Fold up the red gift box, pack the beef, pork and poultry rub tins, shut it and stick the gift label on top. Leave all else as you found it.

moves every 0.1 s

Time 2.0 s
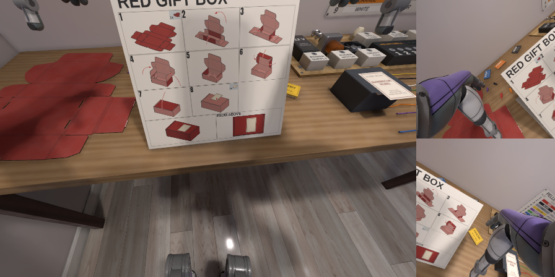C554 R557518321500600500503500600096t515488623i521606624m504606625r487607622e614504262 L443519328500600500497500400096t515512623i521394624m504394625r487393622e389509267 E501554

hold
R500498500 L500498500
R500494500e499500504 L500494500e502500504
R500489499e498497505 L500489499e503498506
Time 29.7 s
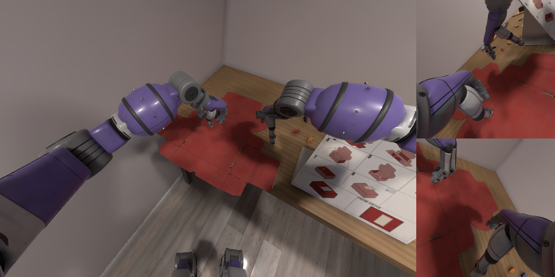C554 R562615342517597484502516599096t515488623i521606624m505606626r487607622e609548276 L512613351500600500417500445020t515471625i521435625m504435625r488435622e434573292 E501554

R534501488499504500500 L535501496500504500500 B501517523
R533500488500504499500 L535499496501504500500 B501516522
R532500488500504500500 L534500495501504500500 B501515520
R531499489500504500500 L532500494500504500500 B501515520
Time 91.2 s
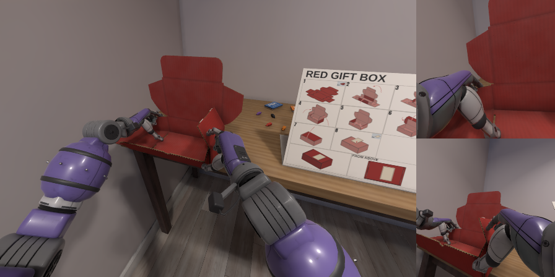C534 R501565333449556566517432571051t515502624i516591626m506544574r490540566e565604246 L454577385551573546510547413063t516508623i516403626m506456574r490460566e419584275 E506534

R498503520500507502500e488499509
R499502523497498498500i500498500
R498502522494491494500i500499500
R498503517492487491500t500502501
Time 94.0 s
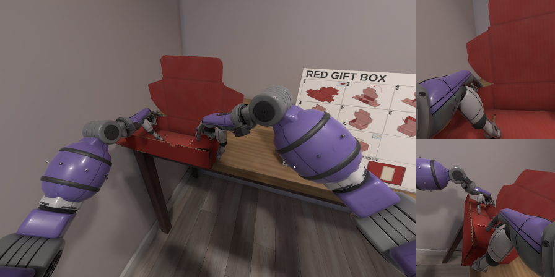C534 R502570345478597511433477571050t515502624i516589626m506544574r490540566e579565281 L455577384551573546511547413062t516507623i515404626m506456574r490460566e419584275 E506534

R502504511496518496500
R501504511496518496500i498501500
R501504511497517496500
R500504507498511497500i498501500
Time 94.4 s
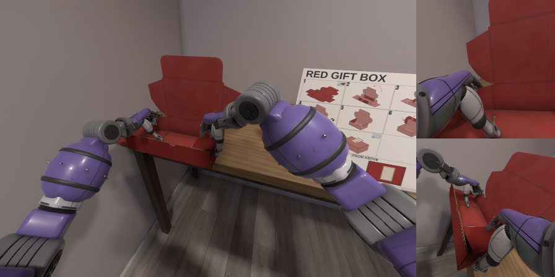C534 R503571349486599510453485587050t515502624i515590626m506544574r490540566e574563284 L455577384551573546511547413062t516507623i515404626m506456574r490460566e419584275 E506534

Ri499501500
Lt493499500
hold
Ri499501500
Lt493500499
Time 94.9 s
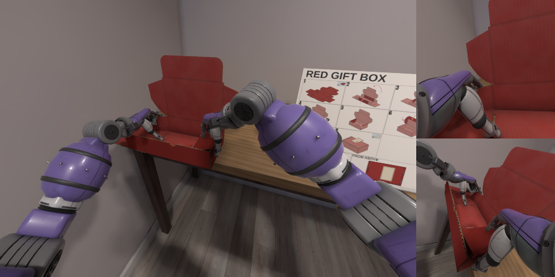C534 R503572349487599510456485588051t515502624i515591626m506544574r490540566e574562284 L455577384551573546511547413062t516507624i515404626m506456574r490460566e419584275 E506534

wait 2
Lt494499500
Ri500501499
hold
Lt493500499
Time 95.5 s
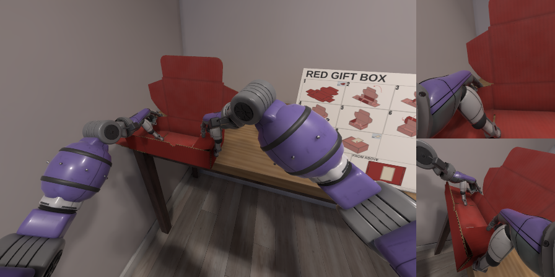C534 R503572349487599510455485588051t515502624i515592625m506544574r490540566e574562284 L455577384551573546511547413062t516507623i515404626m506456574r490460566e419584275 E506534

hold
R500502502499500499500t500502500i500495501
R499504504494501494500t500505500i500492501 Lt493498500
R498507507490501489500
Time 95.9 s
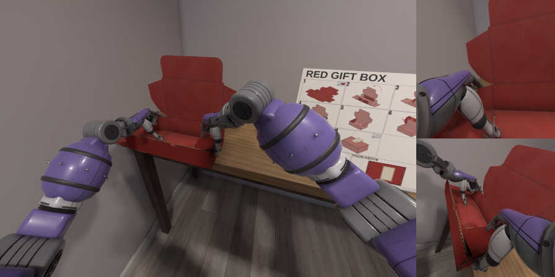C534 R503572350491599507456490589049t515503624i515590625m506544574r490540566e572561285 L454577385551573546511547413062t516508623i515404626m506456574r490460566e419584275 E506534

R498507506489498489500t500499500
R498507503491494492500t500499500i500496500 Lt493499500
R498506501494492495500i500496500 Lt493500499
R499504501496492497500
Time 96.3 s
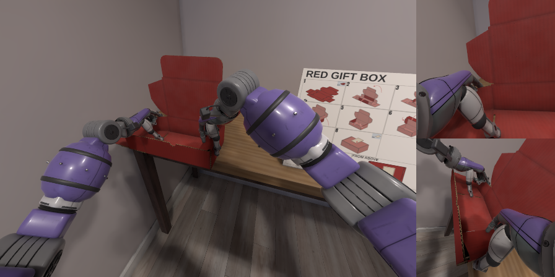C534 R502574350503600495449506586047t515503624i515586625m506544574r490540566e566555289 L455577384551573546511547413062t516507623i515404626m506456574r490460566e419584275 E506534

R500503501496492497500i500495500
R499503500496491497500 Lt493499500
R498504499496488497500e497493502
R498504498496484497500t501507500i501494500e496492503
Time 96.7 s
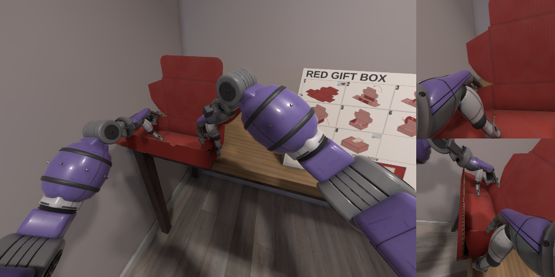C534 R502575350508599490438513577046t515503624i514584625m506544574r490540566e564553290 L455577384551573546511547413062t516507623i515404626m506456574r490460566e419584275 E506534

R498503498497482497500t501508501i501493500m500500498r500500498
R498503498497482497500t500508500i501493500
R499503498497482497500t500507500i501492500m500500498r500500498
R499503497497482497500i501493499m500500498
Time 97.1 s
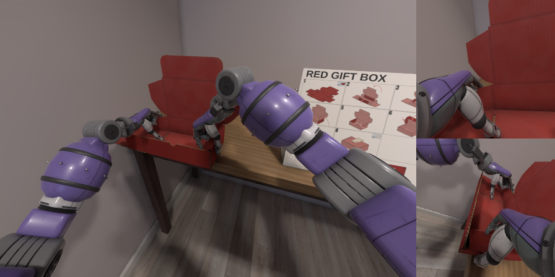C534 R502576348516598489420519557035t515511625i515579626m506544572r490540564e561550291 L455577384551573546511547412062t516507623i515404626m506456574r490460566e419584275 E506534

R499503497497482496500t500506499i501492499r500500499
R499503498497483496500t500506499i500492499
R500502500498489496500t500506499i500492499
R502501501498496496500t500506500i501492500
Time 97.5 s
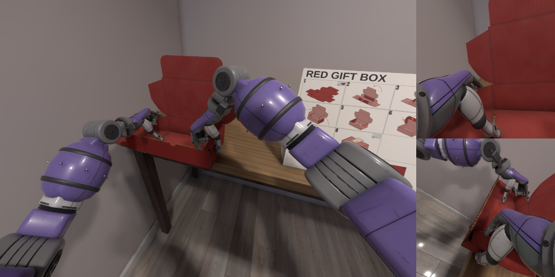C534 R502577347523597491411525537027t516516624i515573625m506544571r490540563e557547292 L455577384551573546511547412062t516507623i515404626m506456574r490460566e419584275 E506534

R502499501498499496500t499507499i501491499r500501499
R502499501498500496500t499508499i501490498m500500499
R502499501t499510499i501489498
R502499501t500510499i501489498m500500499r500500499
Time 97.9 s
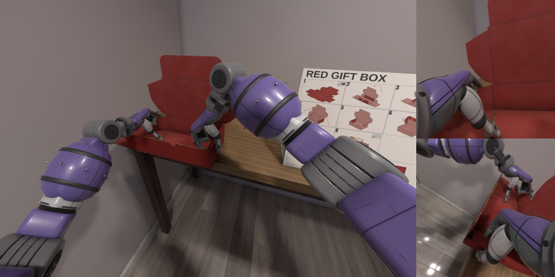C534 R503576347528595489412530536019t516521624i516567624m506543570r490541563e556545293 L455577384551573546511547412062t516507623i515404626m506456574r490460566e419584275 E506534

R502498501t500511498i501489498m500500498r500500498
R502498501t499512498i501489498m500500497r500500497
R502498501t499513497i501489497m500500497 Li501505501
R502498501t500514497i502488497m500500497r500501497
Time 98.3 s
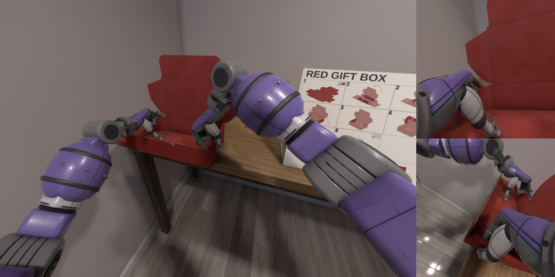C534 R504575347528595489412530536012t516526624i516562624m506543567r490541560e556545293 L454577384551573545511547412061t516507623i515404626m506456574r490460566e419584275 E506534

R502499501t500515496i502486496m500501498
R502499500t500516496i502484495m500501498r500501498
Rt500517495i502482494
R501500501t501518495i503481493
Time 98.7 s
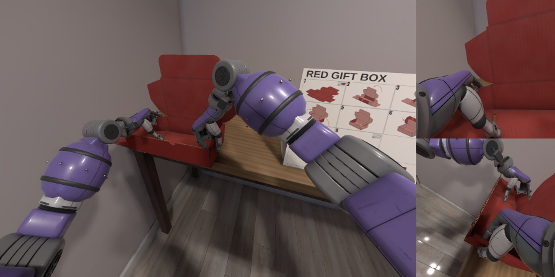C534 R504574347528595489412530536010t515528623i515562625m506544564r490542557e557545293 L454577384551573545511547412061t517507624i516404626m506456574r490460566e419584275 E506534

Rt502519494i504479492 Lt492500499
Rt502520494i504478492m500500501r500500501
Rt501521493i503477491
Rt501522493i503476491 Lt491500499
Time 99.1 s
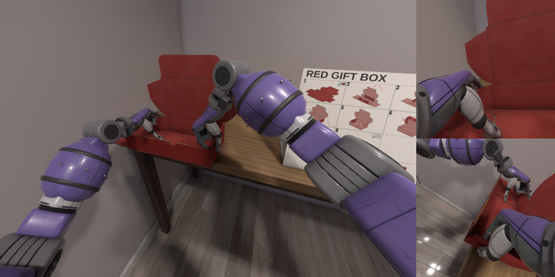C534 R504574347528595489412530536009t515529624i515562625m506544565r490542558e557545293 L454577384551573545511547412062t517507623i516404626m506456574r490460566e419584275 E506534

Rt502523492i505476490m500500501
Rt502524491i505475489
Lt491499500
R501500501501500502500t502525490i505474488
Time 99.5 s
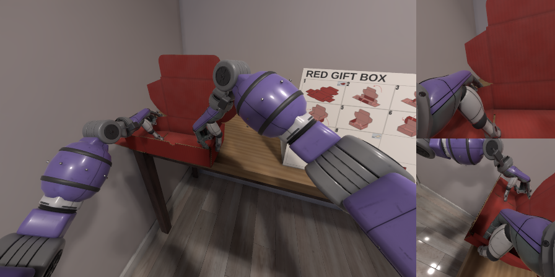C534 R505574347528595489412530536005t516531623i516558624m506544565r490542558e557545293 L454577384551573545511547412062t516507623i516404626m506456574r490460566e419584275 E506534

R501499500503500508500t503526490m500501499r500500499
R502498500505499513500t502526490m500501498
R503498501506499515500t502528489i503483493r500500498
R504498500506500515500t503531487i504481491 Lt491500499
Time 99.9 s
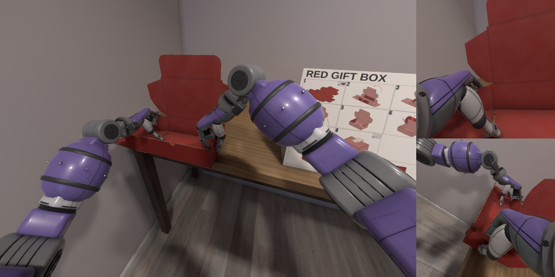C534 R505574346510599496408511537002t516532623i517551622m506547564r490542557e565551290 L455577384551573545511547412061t516507624i516405626m506456574r490460566e419584275 E506534

R505499500505500515500t503533485i504478489
R505499500505499515500t504535483i505475486
R505499500506499515500t504536483i506473485
R504499500505500512500t505536482i506472483e516514489 Li500504501
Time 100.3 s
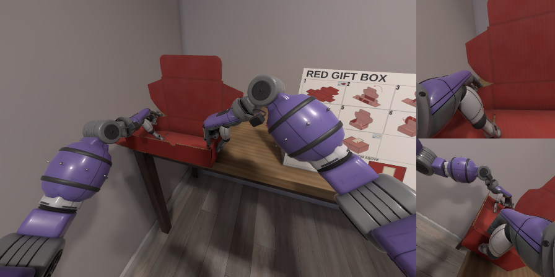C534 R506574346491599505407490536000t516534623i517552624m506547563r490542556e572559286 L455577384551573545511547412061t516507623i516405626m506456574r490460566e420584275 E506534

R503500501t505537481i507470482
R502500501500500503500t505537480i507469480r500501500 Lt490499499
hold
hold
hold
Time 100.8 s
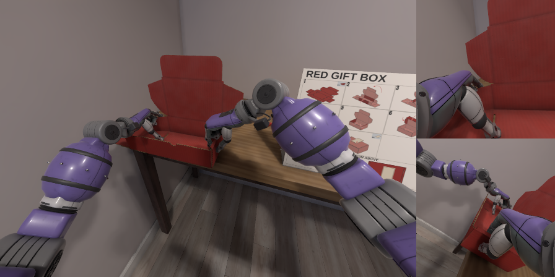C534 R506574346487599506407486535000t516534623i517552624m506547563r490543556e575561284 L455577384551573545511547412062t516507623i516404626m506456574r490460566e420584274 E506534

R502503501t505534483i507471482m500498500
R503506500t504527488i505477488
R503508500t503522491i504482491
R502509500t503519493i503485493 L501511502i499504501
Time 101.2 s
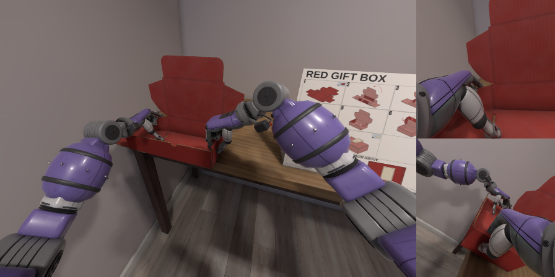C534 R507575346487599506408485535001t516534623i517553624m506547562r490543556e575562284 L455577385551573546511547413062t516507623i516404626m506456574r490460566e420584275 E506534

R502512501t502516495i502488495
R502514501t502515495i502490495 Lt490499499
R502516500t502514496i500491496 Lt490499499i499505501
R502516500t501512496i502490496
R502517500
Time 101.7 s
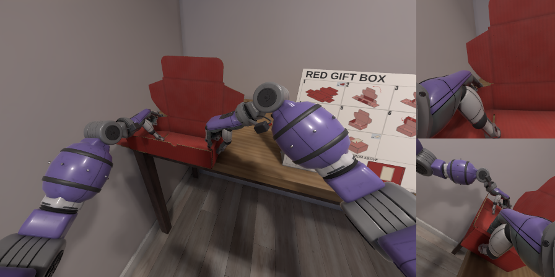C534 R506575347487599507408485535002t516533624i517553624m506547562r490543556e575562284 L455577385551573546511547413062t516507623i515403626m506456574r490460566e420584275 E506534

Rt500511497i501491497 Li499505501
Li499504501
hold
Rt500511497i501492497
Li500505501
Li500504500
hold
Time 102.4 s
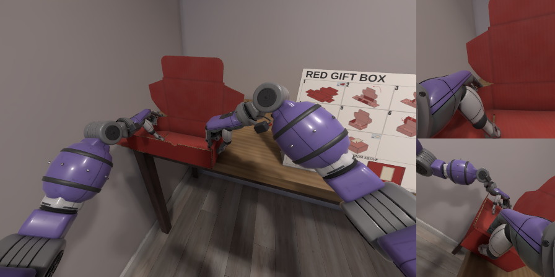C534 R506575347486599507408485535002t516533624i517552625m506547562r490543556e575562284 L455577385551573546511547413062t516507623i515403626m506456574r490460566e420584275 E506534

Li500502500
hold
Li499502501
Li499503501
Li499504501
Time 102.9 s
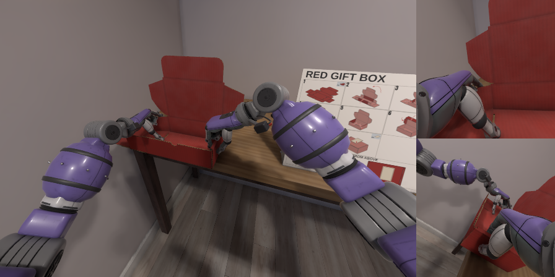C534 R506575347486599507408485535002t516533624i517552625m506547562r490543556e575562284 L455577385551573546511547412063t516507623i515402626m506456574r490460566e420584275 E506534

L500511503501500501500
Li500505501
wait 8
Li499504501
hold
hold
hold
hold
Lt491499500
hold
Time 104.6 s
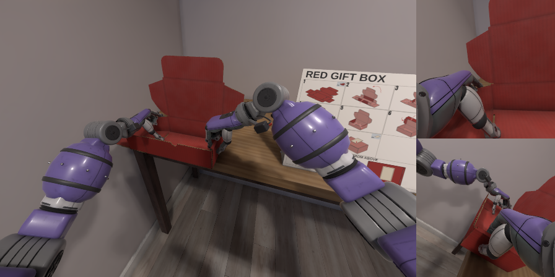C534 R506575347486599507408485535002t516533624i517552625m506547562r490543556e575562284 L455577385551572546511548413063t516507623i515402626m506456574r490460566e420584275 E506534

Li500504500
Li500503500
Lt491500499
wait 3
Li499503501
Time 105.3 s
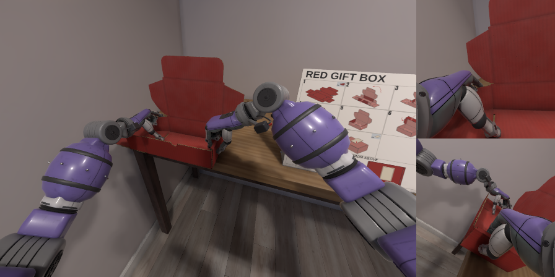C534 R506575347486599507408485535002t516533624i517552625m506547562r490543556e575562284 L455577385551573545511547412061t516506624i515403626m506456574r490460566e420584275 E506534

hold
Li499504501
hold
Lt490500499
Li500504501
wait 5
Li500503501
hold
Li499503500
hold
Li499502500
Lt489500499
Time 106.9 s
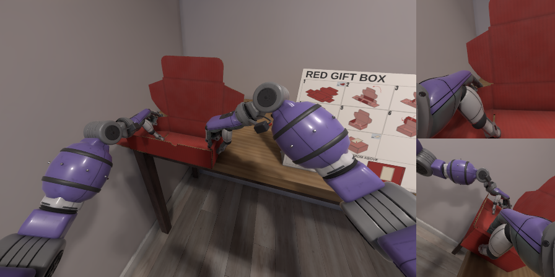C534 R506575347486599507408485535002t516533624i517552625m506547562r490543556e575562284 L455577385551573546511547413062t516507623i515403626m506456574r490460566e420584275 E506534

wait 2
Li500503501
Rt500509498i501494498m500499500
R503513501t500504499i500497499
R504508502t500499500i500501500m500500501
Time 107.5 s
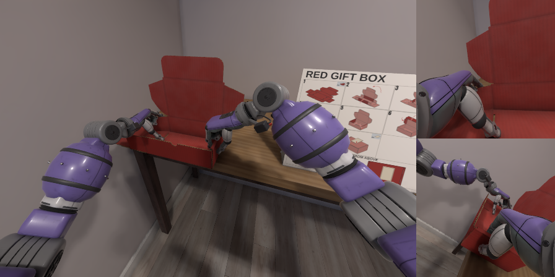C534 R506575347487599506408485535003t516532624i516553625m506547562r490543556e575562284 L455577385552573546511547413062t516507624i516402626m506456574r490460566e420584275 E506534

R504504502
R504499503499500500500t500498500i500501500
R503492503t500497500i500501500 Li499503500
R501484503t500495500i499505499m500499501r500499501 Li499502500
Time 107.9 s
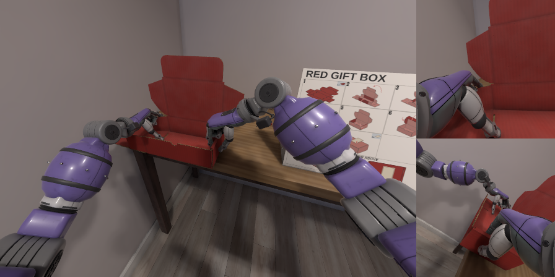C534 R507572347487599506408486535008t515530624i516557626m506547563r490543556e575561284 L455577384551573546511547412062t516507624i515403626m506456574r490460566e420584274 E506534

R500479502t500490500i499514499m500499503r500498505
R500477501t500486500i499522498m500496505r500497507
R500472501500501500500t500484500i500520500m500496506r500498506
R499468502500504499500t500490500i500511500m500498506r500499505 Li500502501
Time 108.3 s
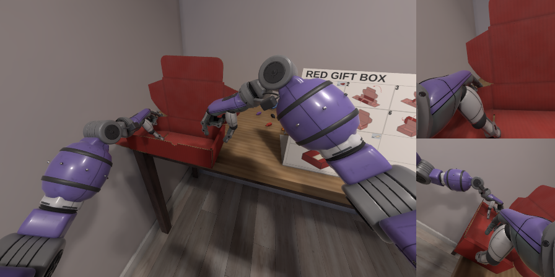C534 R508561347487599506408486536032t515514624i515579624m506543569r490540563e574555287 L455577385551573545511547412062t516507624i515402625m506456574r490460566e420584275 E506534

R498475503500509498500t500497500i500503501m500500506
R497488504501514497500 Li500503501
R496496505501518497500r500500501
R496499505501519497500
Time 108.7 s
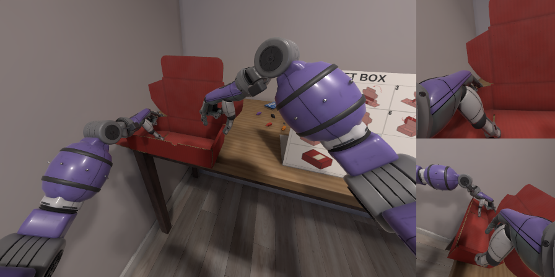C534 R507555348493599509417489555034t515513624i515580625m506543574r490540566e573550288 L455577385551573546511547413063t516507624i515401626m506456574r490460566e420584275 E506534

R496500505502518496500 Li500503500
R496499505502518496500 Lt489499499i500502500
R496500505501519496500
R495500505501519496500
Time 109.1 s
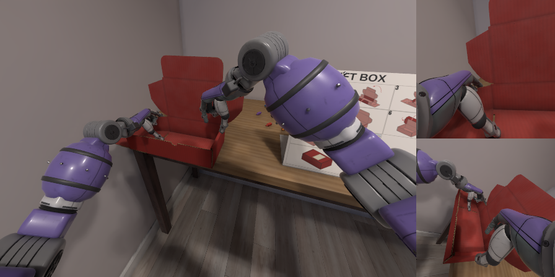C534 R505554350501599512435492576034t515513624i515580625m506543574r490540566e572549289 L455577385551573545511547412062t516507624i515402625m506456574r490460566e420584275 E506534

R496500505502518496500e493491504
R496500505501518497500 Li500502501
R496501506501518496500
R496502506500518496500 Li500503501
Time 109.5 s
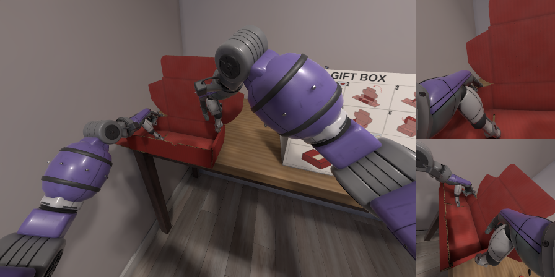C534 R504554352510599512457493590033t515513624i515580625m506543574r490540566e567545291 L455577385551573545511547412063t516507624i515401626m506456574r490460566e420584275 E506534

R497504506499519496500
R498504507499518496500e484487505
R497504507499518496500e486482504
R498504507499518496500e485479504 Li500503500
